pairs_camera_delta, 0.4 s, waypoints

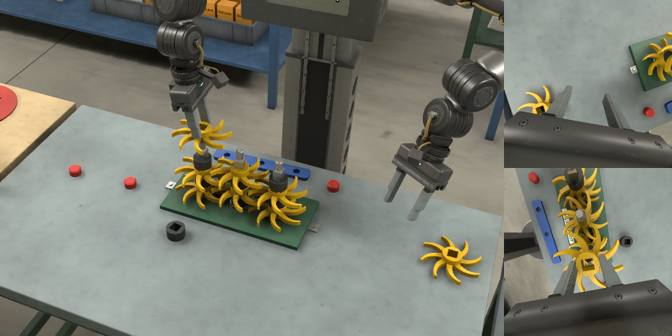R -111 -91 1444, 15 79 60, -35 61 -71, 41. L 313 79 1384, -35 85 40, -59 -53 61, 57. Base. Camera 1932, 1 -76 -65

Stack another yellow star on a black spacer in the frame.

R: position x=-1 y=+5 z=+5 rotation rx=-0.1 ry=-0.3 rz=-0.3 grip=-10 | L: position x=+117 y=+64 z=-1 rotation rx=+2.7 ry=+1.7 rz=-3.8 | base forward=+0 left=+0 turn_left=+0.0
